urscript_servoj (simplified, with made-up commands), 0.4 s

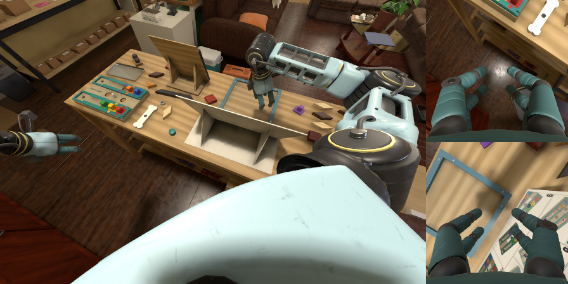R joints 50 75 -52 110 -113 107 49, 403 -432 161, -10 -32 -94, -95 32 -1, 48, tips 19 -32 131, 19 32 131, -19 32 131, -19 -32 131. L joints 105 69 -115 106 -98 54 -68, 538 296 169, 41 -13 -90, -31 -95 -1, 32, tips 19 24 131, 19 -23 131, -19 -24 131, -19 24 131. Torso joints 823. Base. Camera 107 -37 605, 43 -22 -88, -47 -88 0
right: servoj([0.8703, 1.3011, -0.9133, 1.9257, -1.9765, 1.8703, 0.8495])
right: rq_move(146)
right: set_thumb([0.019, -0.032, 0.131])
right: set_index([0.019, 0.032, 0.131])
right: set_middle([-0.019, 0.032, 0.131])
right: set_ring([-0.019, -0.032, 0.131])
left: servoj([1.8271, 1.1996, -2.0079, 1.8545, -1.7018, 0.9379, -1.1903])
left: rq_move(183)
left: set_thumb([0.019, 0.024, 0.131])
left: set_index([0.019, -0.023, 0.131])
left: set_middle([-0.019, -0.024, 0.131])
left: set_ring([-0.019, 0.024, 0.131])
set_torso([0.823])
set_base([0.000, 0.000, 0.0000])

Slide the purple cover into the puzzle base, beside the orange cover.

right: servoj([0.8769, 1.2829, -0.9163, 1.9121, -1.9843, 1.8798, 0.8474])
right: set_thumb([0.019, -0.032, 0.132])
left: servoj([1.8205, 1.1907, -2.0080, 1.8355, -1.6922, 0.9321, -1.2024])
left: rq_move(182)
left: set_thumb([0.019, 0.025, 0.131])
left: set_middle([-0.019, -0.025, 0.131])
left: set_ring([-0.019, 0.025, 0.131])
set_base([-0.016, -0.012, -0.0574])
